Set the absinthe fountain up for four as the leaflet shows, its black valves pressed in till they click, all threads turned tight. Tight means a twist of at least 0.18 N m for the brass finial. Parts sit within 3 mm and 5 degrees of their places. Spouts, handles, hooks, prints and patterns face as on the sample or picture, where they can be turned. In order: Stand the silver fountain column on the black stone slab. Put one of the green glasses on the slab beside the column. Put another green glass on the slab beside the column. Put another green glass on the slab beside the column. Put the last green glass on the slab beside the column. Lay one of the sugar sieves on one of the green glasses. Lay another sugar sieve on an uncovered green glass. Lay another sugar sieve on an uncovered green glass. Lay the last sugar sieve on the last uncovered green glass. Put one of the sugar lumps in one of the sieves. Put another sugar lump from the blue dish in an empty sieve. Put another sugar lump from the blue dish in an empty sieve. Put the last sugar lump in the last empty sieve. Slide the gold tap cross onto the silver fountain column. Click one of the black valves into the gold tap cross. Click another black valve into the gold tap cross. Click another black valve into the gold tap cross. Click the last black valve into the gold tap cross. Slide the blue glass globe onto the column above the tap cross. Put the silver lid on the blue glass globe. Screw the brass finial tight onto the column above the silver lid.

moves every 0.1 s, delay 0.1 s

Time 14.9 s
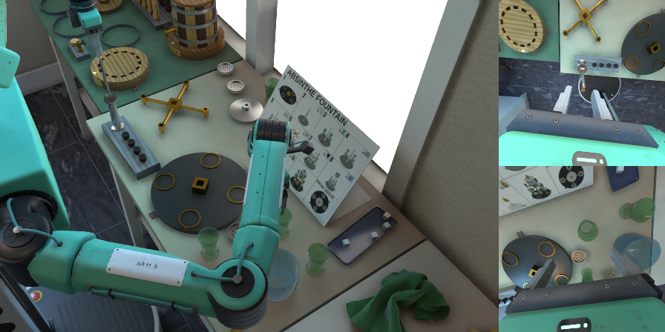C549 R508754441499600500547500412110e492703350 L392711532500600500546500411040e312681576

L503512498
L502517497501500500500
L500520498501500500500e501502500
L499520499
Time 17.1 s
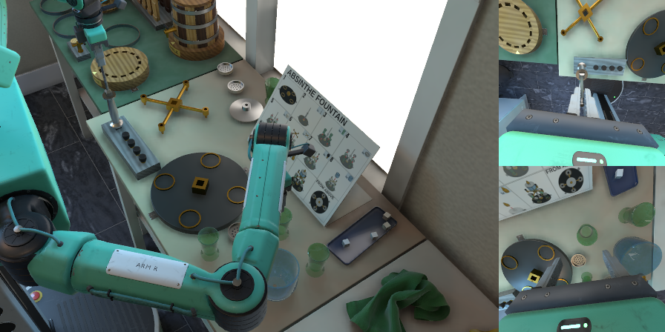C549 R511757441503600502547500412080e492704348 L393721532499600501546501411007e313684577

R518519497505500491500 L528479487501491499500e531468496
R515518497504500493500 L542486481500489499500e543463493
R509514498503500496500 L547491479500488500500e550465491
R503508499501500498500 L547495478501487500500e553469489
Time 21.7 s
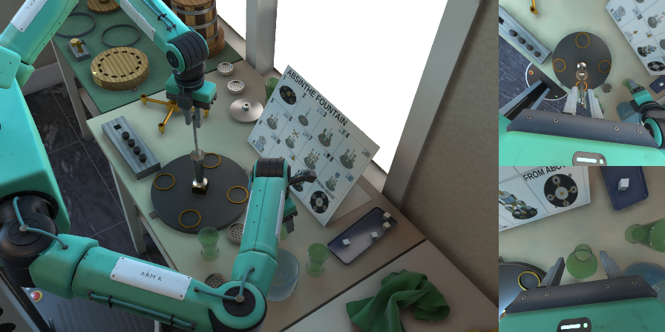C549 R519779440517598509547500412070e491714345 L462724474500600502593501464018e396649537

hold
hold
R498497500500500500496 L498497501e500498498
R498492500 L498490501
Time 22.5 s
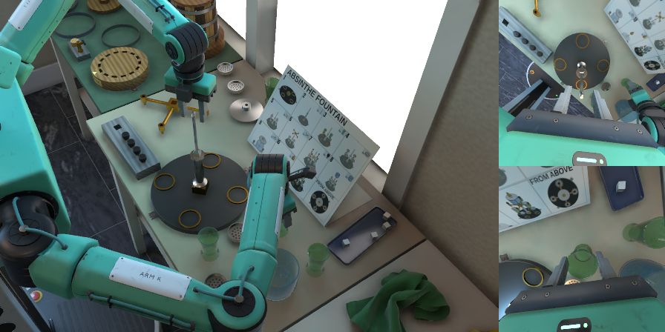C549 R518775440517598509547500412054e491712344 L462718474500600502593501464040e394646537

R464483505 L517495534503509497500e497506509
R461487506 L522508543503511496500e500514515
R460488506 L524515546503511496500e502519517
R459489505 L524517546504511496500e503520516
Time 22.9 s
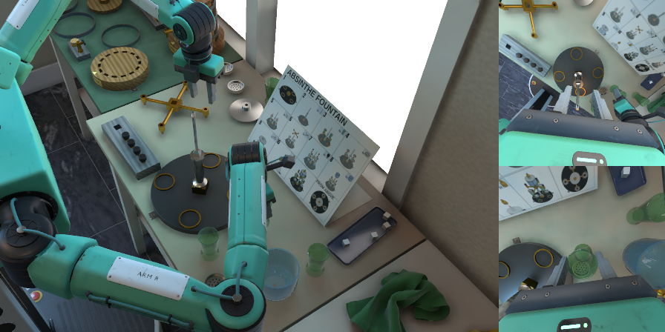C549 R503766442518598509547500412054e491709344 L469713486504600505588498452040e392648541

R459489504 L523518544504511496500e503519514
R459489504 L523518543504511495500e503520514
R460490504 L524519544504512495500e503521513
R460490505 L524519545503512496500e504521512
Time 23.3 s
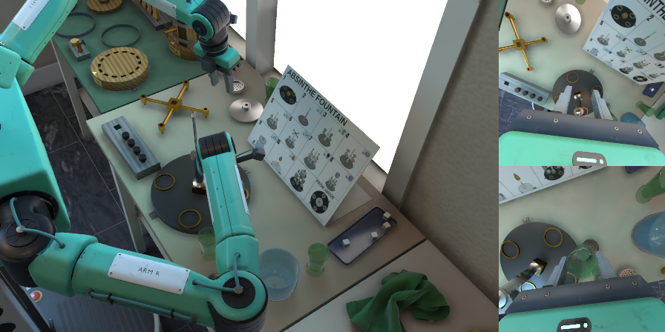C549 R486762444518598510547500412054e492707347 L480721506511599509578497437040e392656548

R460491506 L524518544504511496500e505521510
R460493509 L524518544504511495500e505521509
R461495513 L524518544504511495500e506522508
R463497518 L524518543504511496500e507523507
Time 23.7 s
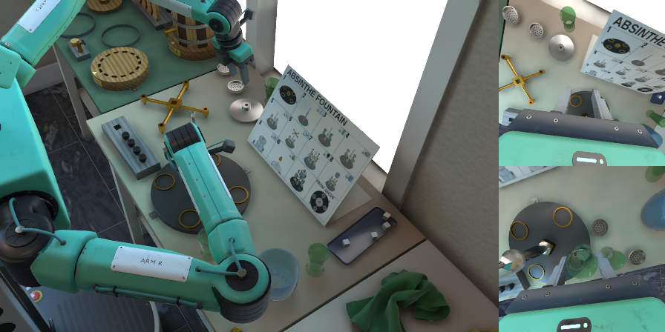C549 R468758446517598510547500412054e493706355 L491730526518598511565496424040e393665553

R466499523 L524518543503511496500e509524505
R469501527 L525518543503511495500e510523503
R472503529 L525518543504511495500
R475505531 L525518542504511495500
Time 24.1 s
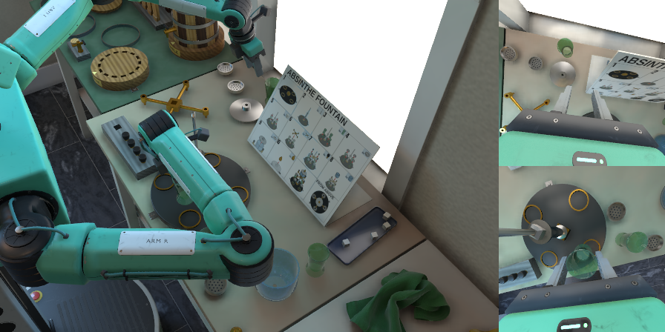C549 R453758456517598509547500412054e495705374 L502738545526596511551497414040e396674556

R476506532 L525519541504511495500
R477507532 L524522539504511496500
R478508531 L522526535504511496500
R481509527 L517533526503508496500e517531491
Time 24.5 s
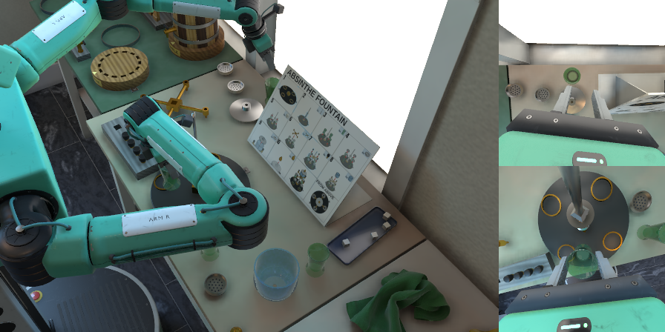C549 R443761470517598509547500412054e492707394 L513747564533594511535499406040e401687556

R485510522 L510537516502505497500e514528492
R490512513 L505531505
R495512505 L501521500
R498506500 L500510497
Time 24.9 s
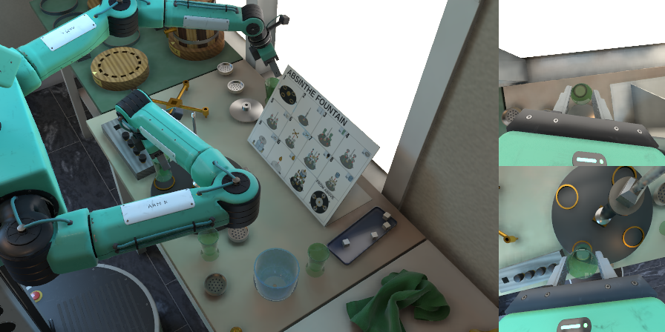C549 R436766480517598509547500412054e489710406 L519763573537592511526500404040e405698554

L499502497
hold
hold
hold
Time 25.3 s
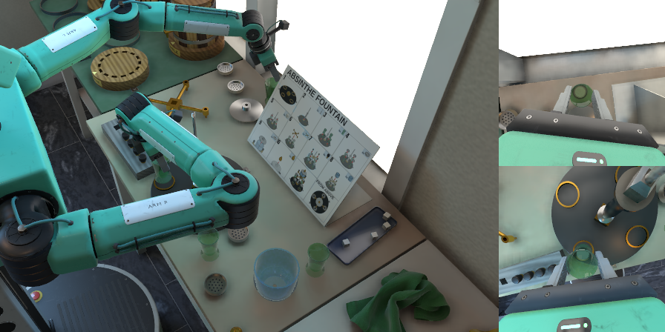C549 R436768480517598509547500412054e488711407 L519765572538592511527501404040e406699554

hold
R500499498 L500498498
L500498497
R500499498
hold
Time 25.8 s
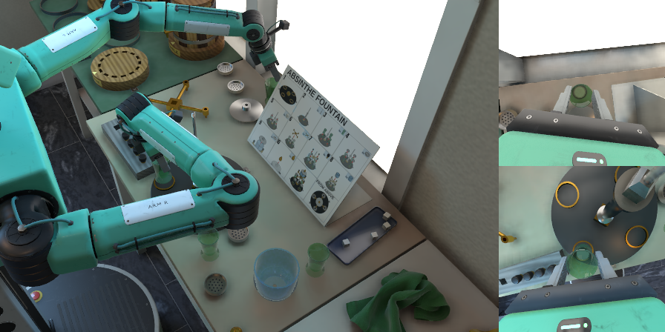C549 R436768480517598509547500412054e488711407 L519765572537592511527500404040e406699553

L499498498
hold
L499498499500500500540
L499499499
hold
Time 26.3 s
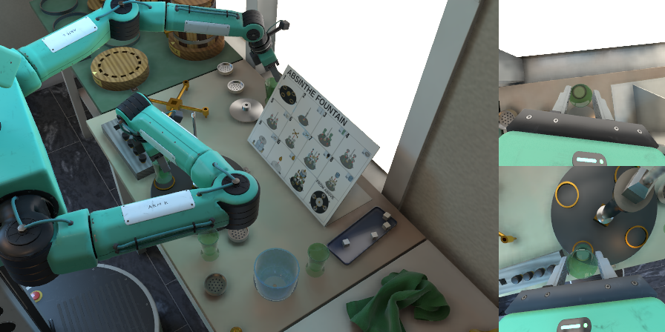C549 R436768480517598509547500412054e489711406 L519765572537592511527500404053e406699553

hold
R499501499 L498501498
R499505499 L497508497
R499508500501500500500 L497515497
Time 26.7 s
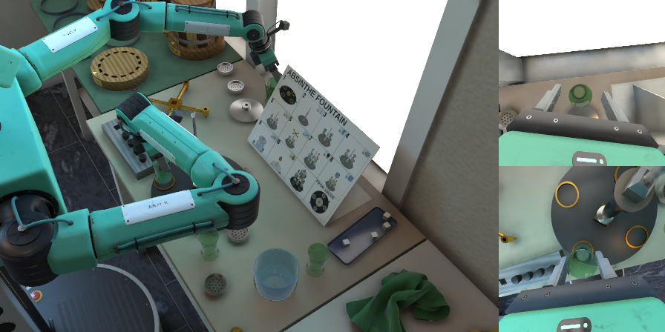C549 R436768480517598509547500412054e489711406 L519765572537592511527500404080e406700553

R499508500 L498520497
R500507499 L499520498
R500507499 L499516499
R499505499 L499510499
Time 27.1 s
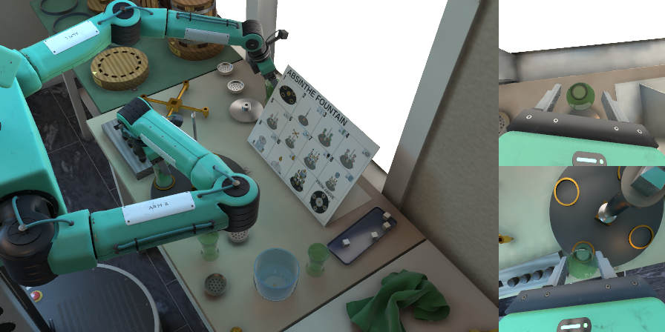C549 R436772480517598510547501412054e488714406 L519774571537592511527500404080e406704554

R499502498
hold
hold
hold
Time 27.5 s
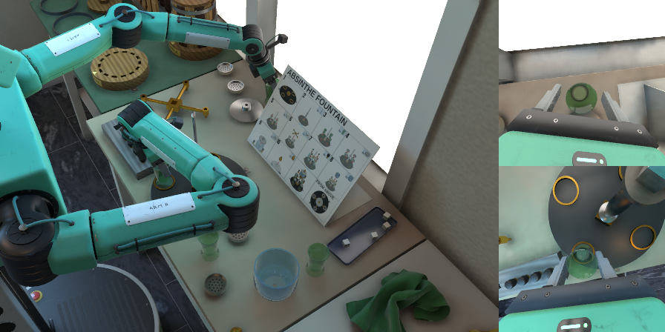C549 R436774480517598510547501412054e488714406 L519777571538592511527500404080e406706553

R499500499500500500520 L499499499500501500469
Le504500496
hold
hold
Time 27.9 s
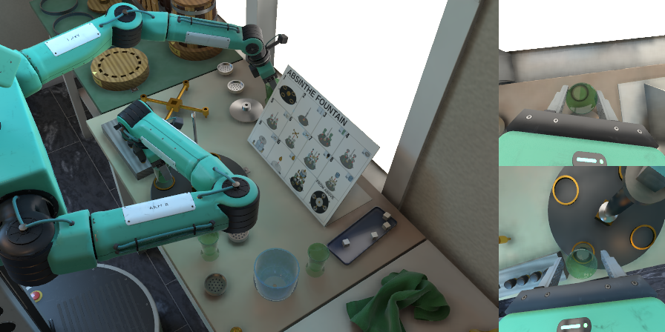C549 R436774480517598510547501412074e488714406 L519777571538592510526500403053e407706553

R500496499 L498496498
R500488499 L498490498
R499479498 L497484497
R500473496 L494479495501501500500
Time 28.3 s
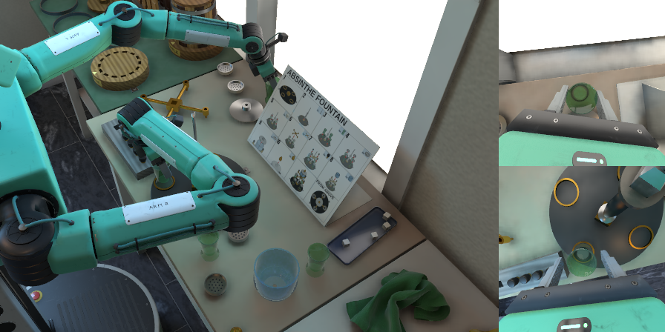C549 R436772480517598510547501412074e489713406 L519776571537592510526500403053e406704553

R505474489499500501500 L489477492501503500500
R514480475499500502500 L481478487500503500500
R522488462499500502500 L475481480499503500500e480480516
R526493456499500502500 L473484476500503500500
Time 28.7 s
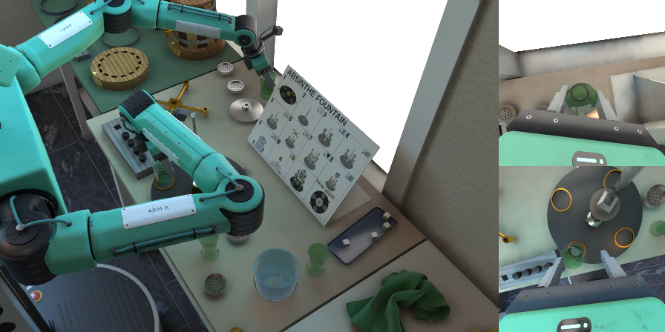C549 R439762475515598509547501412074e491707400 L514767568538592510523501403053e400697558

R528496455499500502500 L474487474500503500500
R531498457498500502500 L476491472499503500500
R534499460498500502500 L477494470499504501500
R537499464499501502500 L479496469500504501500e490490504
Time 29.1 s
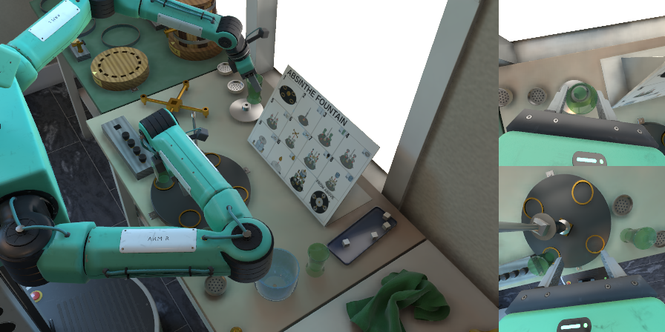C549 R454760454512599507548501412074e495707374 L502762556539592507518501402053e390689565

R540499467499500502500 L479497468500503500500e493489502
R542500470498500502500 L480497467500503500500
R543500472498500502500 L480498468500503500500
R544500474499500502500e490497466 L480499468500503500500
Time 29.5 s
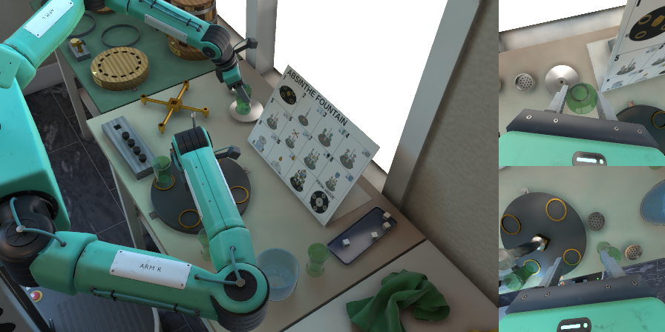C549 R472760441509599506547501412074e493708350 L493761542539592506513501401053e385684566

R545501476499500502500 L480499468499503500500
R546500477498500501500 L481499467499504500500e500493498
R546500479498500501500 L482499467500504501500
R547501480499501502500 L482500467500503501500
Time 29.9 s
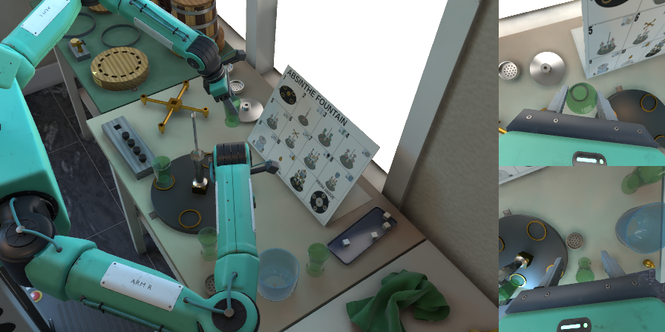C549 R493761430505600503548500412074e488707337 L485761528539592503508500400053e383681567

R548501480499501502500 L482500467500503500500
R547501481499500501500 L481501468500503500500
R546501481499500501500 L481501468500503500500
R547501481498500501500 L482502468500503500500e508496494
